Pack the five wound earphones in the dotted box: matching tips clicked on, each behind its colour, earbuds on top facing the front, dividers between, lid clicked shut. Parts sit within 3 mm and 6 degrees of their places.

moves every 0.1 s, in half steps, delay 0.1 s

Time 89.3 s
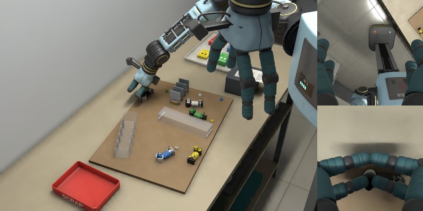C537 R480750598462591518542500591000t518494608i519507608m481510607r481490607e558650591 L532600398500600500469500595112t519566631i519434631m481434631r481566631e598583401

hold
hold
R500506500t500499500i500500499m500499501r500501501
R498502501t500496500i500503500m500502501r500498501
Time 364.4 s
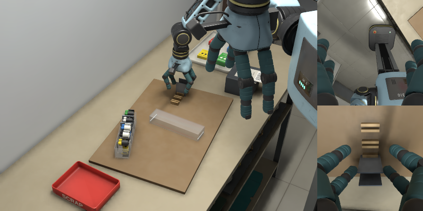C537 R521741596500600500409500541053t519466631i519535631m481528631r481472631e569626595 L531600398500600500469500595112t519566631i519434631m481434631r481566631e598583401

Rm500496500r500504499
Rm500495499r500505499
Rm500494499r500506499
Rm500493498
Rm500493498r500507499
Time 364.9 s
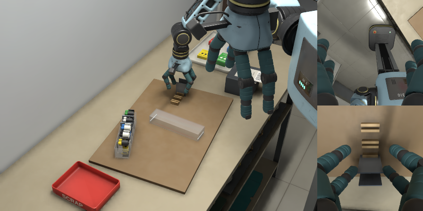C537 R521741596500600500409500541053t519466631i519535631m481528631r481472631e569626595 L531600398500600500469500595112t519566631i519434631m481434631r481566631e598583401

hold
hold
R502490499
R502482499
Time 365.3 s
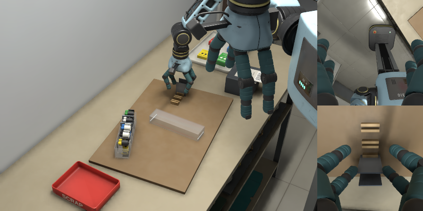C537 R521741596500600500409500541053t519466631i519535631m481527631r481472631e569626595 L531600398500600500469500595112t519566631i519434631m481434631r481566631e598583401

R502464499
R504446499
R504430499
R503420497
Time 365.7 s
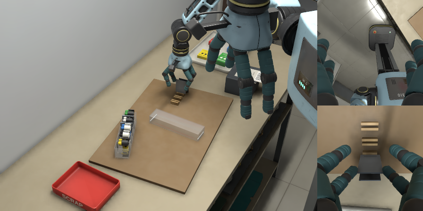C537 R521736596500600500409500541053t519466631i519535631m481527631r481472631e570622594 L531600398500600500469500595112t519566631i519434631m481434631r481566631e598583401

R494422487500498500500
R484430472500496500500
R463450447500492500500
R446468421497490499500
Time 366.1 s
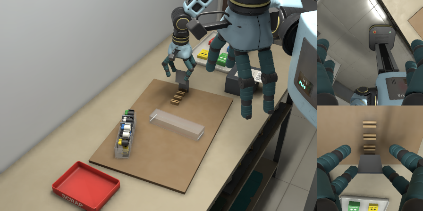C537 R520724595499600500408499540053t519466631i519535631m481527631r481473631e574615592 L531600398500600500469500595112t519566631i519434631m481434631r481566631e598583401

R430484399497488499500
R422492387498486501500
R418496380500484500500
R417498378501482502500
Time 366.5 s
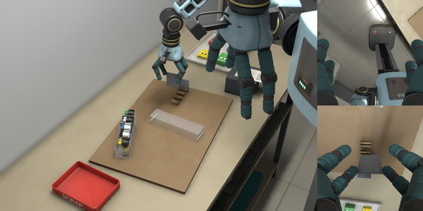C537 R510721581500600500406500534053t519466631i519535631m481527631r481473631e570619592 L531600398500600500469500595112t519566631i519434631m481434631r481566631e598583401

R421498383499484503500
R425498394499488503500e470738485
R425498396499490503500e456728451
R421498389501488502500e432684417
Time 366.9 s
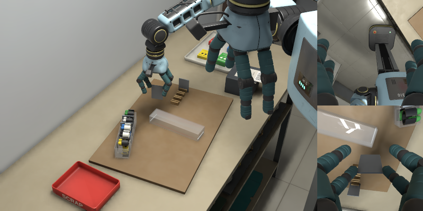C537 R497721562501600500403501525053t519466631i519535631m481527631r481473631e563645594 L531600398500600500469500595112t519566631i519434631m481434631r481566631e598583401

R416496376501484502500
R414496368501482504500
R417496372501482504500
R423498382501482504500
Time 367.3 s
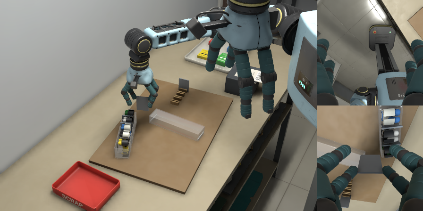C537 R484721545501600499402501519053t519466631i519535631m481527631r481473631e552670581 L531600398500600500469500595112t519566631i519434631m481434631r481566631e598582401

R439502406501486504500
R457504434501490504500
R477504461
R489502480501496504500
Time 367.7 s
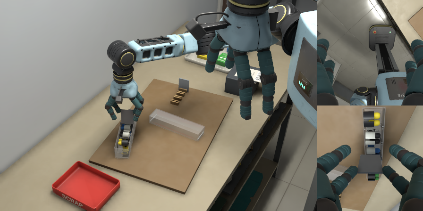C537 R473722529501600499401501511053t519466631i519535631m481527631r481473631e541675565 L531600398500600500469500595112t519566631i519434631m481434631r481566631e599582401

hold
hold
hold
R502504499
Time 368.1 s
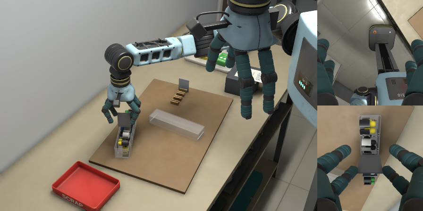C537 R472722527499600500400499510053t519466631i519535631m481527631r481473631e540675563 L531600398500600500469500595112t519566631i519434631m481434631r481566631e599582401

R502510499501500497500
R498520501501500491500
R496526499499500485500
R495528497499500484500
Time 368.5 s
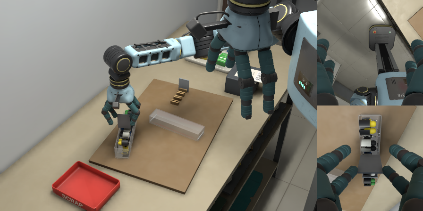C537 R471724527502600500400502510053t519466631i519535631m481527631r481473631e539675562 L531600398500600500469500595112t519566631i519434631m481434631r481566631e598582401

R496526499499500485500
R497522499
R500514500
R502508499
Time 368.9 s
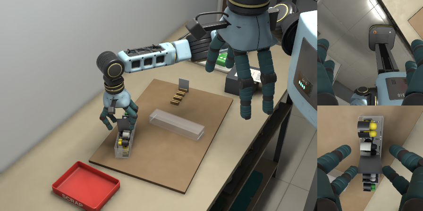C537 R470729527510600500401510510053t519466631i519535631m481527631r481473631e536675557 L531600398500600500469500595112t519566631i519434631m481434631r481566631e598582401

R500502500
R500500500501500502500
R500500500501500504500
R504500499501500510500
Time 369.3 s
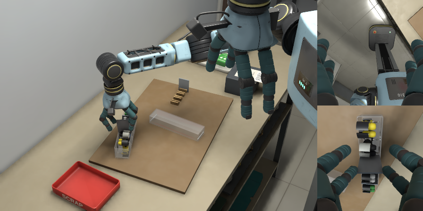C537 R470730527510600500401510510053t519466631i519535631m481527631r481473631e536675556 L531600398500600500469500595112t519566631i519434631m481434631r481566631e599582401

R508500499501500515500
R513502500501500516500
R512504498501500515500
R510506499
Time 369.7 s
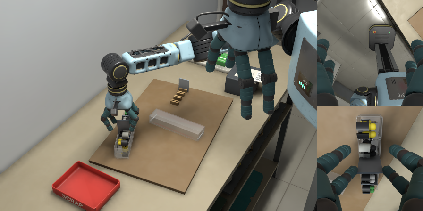C537 R471730527502600501400502510053t519466631i519535631m481527631r481472631e538676559 L531600398500600500469500595112t519566631i519434631m481434631r481566631e598582401

R506510498
hold
hold
hold
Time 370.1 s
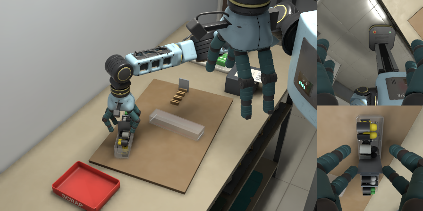C537 R471731527500600501400500510053t519466631i519535631m481527631r481472631e540677561 L531600398500600500469500595112t519566631i519434631m481434631r481566631e598582401

hold
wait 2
R502510499
R502522499
R504538499
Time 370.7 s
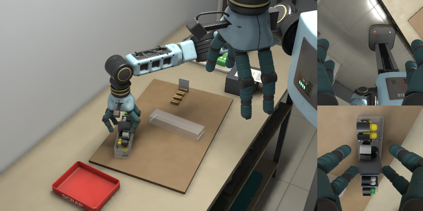C537 R471732527500600501400500510053t519466631i519535631m481527631r481473631e540677561 L531600398500600500469500595112t519566631i519434631m481434631r481566631e598582401

R504546499
R502542499
R502530499
hold
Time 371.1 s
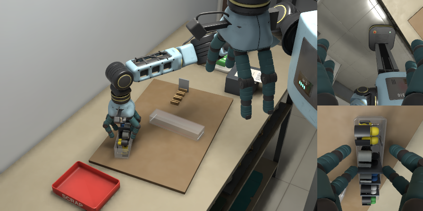C537 R471738527500600501400500509053t519466631i519535631m481527631r481473631e541679560 L531600398500600500469500595112t519566631i519434631m481434631r481566631e598582401

hold
hold
hold
hold
Rm500500501r500501500
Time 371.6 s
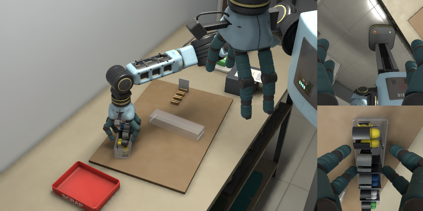C537 R471740527500600501400500510053t519466631i519535631m481527631r481472631e541680559 L531600398500600500469500595112t519566631i519434631m481434631r481566631e598582401

Rm500501500r500499500
R502492499t500498500i500502500m500502500r500498500
R503482501t500499500i500499500
R509470509t500501500i500499500r500499500
R520460523500502500500t500501500i500499500m500503500r500497500
R539464552500506500500m500505500r500495500
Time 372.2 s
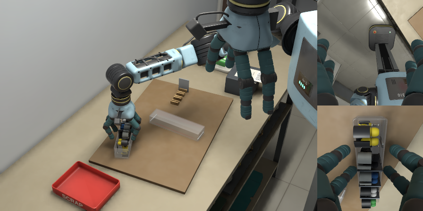C537 R472739527500600501400500509054t519465631i519535631m481529631r481471631e541679560 L531600398500600500469500595112t519566631i519434631m481434631r481566631e598582401

R558472580500510500500m500505500
R575484604500514500500
R584492620500516500500e577452611
R590496626499516498500e582430612
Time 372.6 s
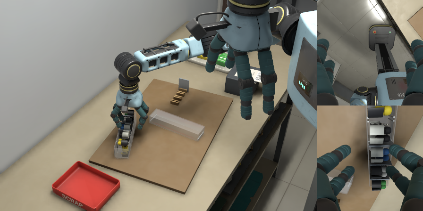C537 R479734537499600500401499514053t519466631i519534631m481533631r481466631e548677572 L531600398500600500469500595112t519566631i519434631m481434631r481566631e598582401

R591498628499516498500e579404604
R593496627499516498500e569364593
R592496625499514498500
R591494621499514498500e515270533
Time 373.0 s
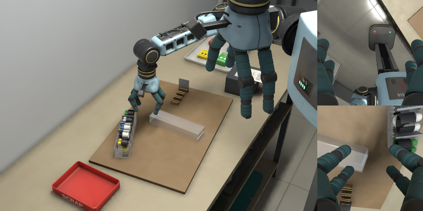C537 R493734558499600500403499523053t519466631i519534631m481534631r481466631e561663590 L531600398500600500469500595112t519566631i519434631m481434631r481566631e598583401

R590494620499514498500e495282497
R588492625499516498500
R589492633500518500500
R589494635500520500500
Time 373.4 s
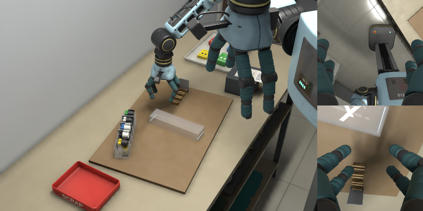C537 R507734576500600500404500529053t519466631i519534631m481534631r481466631e563630593 L531600398500600500469500595112t519566631i519434631m481434631r481566631e598583401

R587500629502518499500
R574514608502514499500
R557528582502510499500
R537536549
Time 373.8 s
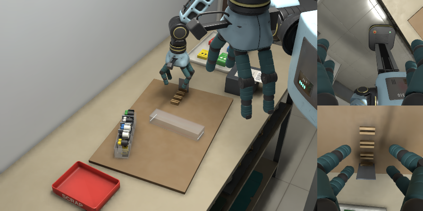C537 R520735596499600499408500538053t519466631i519534631m481534631r481466631e568620592 L531600398500600500469500595112t519566631i519434631m481434631r481566631e598582401

R521534525
R511524509
hold
hold
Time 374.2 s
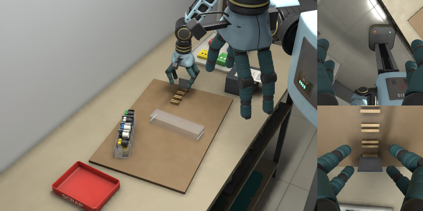C537 R524740603500600500409500541053t519466631i519534631m481534631r481466631e568623593 L531600398500600500469500595112t519566631i519434631m481434631r481566631e598583401

hold
hold
hold
Rm500493500r500507500
hold
